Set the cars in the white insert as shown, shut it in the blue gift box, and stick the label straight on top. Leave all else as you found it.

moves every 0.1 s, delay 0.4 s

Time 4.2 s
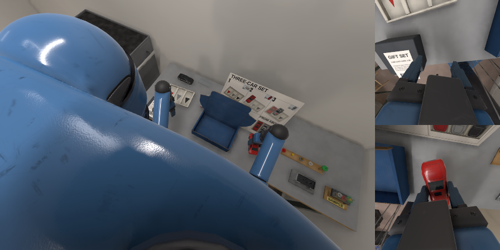C568 R596697303501600504599500485051e558646233 L469693358500600500567500426074e464648279

R463480470504468494500
R465482472504470494500
R472487477503477495500
R480492483502484496500
R490496491501491498500
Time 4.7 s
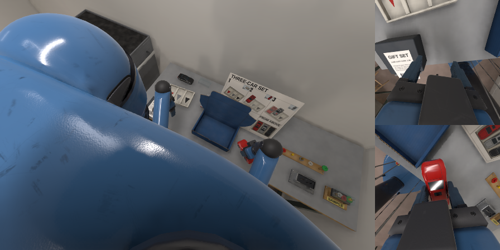C568 R577683289505599516589489544051e546648212 L469693358500600500567500426074e464648279

hold
hold
hold
hold
B502506505
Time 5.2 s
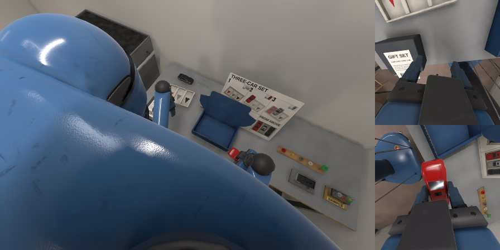C568 R566678280506597522570480569051e542646194 L469693358500600500567500426074e464648279

B505517515
B508529525
B511539534
B514548542
B515555548
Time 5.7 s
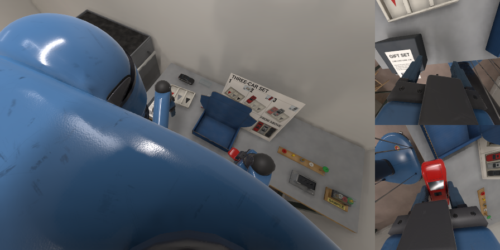C567 R566678280506597522570480569051e541646194 L469693359500600501567501426074e464648280

B516559552
B516561554
B516560554
B515558552
B514553547
